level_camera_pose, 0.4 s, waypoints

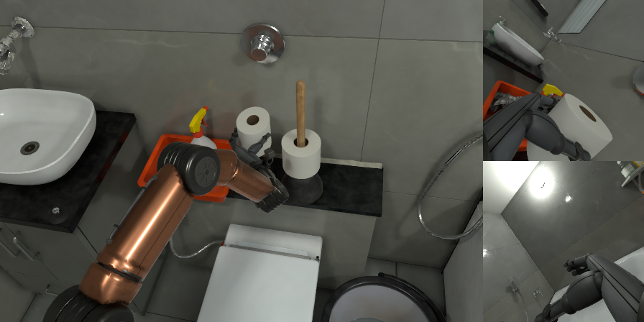R 104 608 -135, 45 -5 89, 88 -15 -45, 81, tips 13 -10 103, 18 89 104, 3 90 105, -11 90 102. L -65 839 846, 31 -1 95, 95 -4 -31, 81, tips 12 7 104, 17 -86 105, 3 -87 106, -11 -87 104. Camera 1089, -8 74 66, 99 11 0
R526652216545495589588485455081t500500500i500500500m500500500r500500500 L484710462531499595595496469081t500500500i500500500m500500500r500500500

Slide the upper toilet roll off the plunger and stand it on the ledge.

L484740463531499595595496469066t500455499i500521503m501516501r501509502
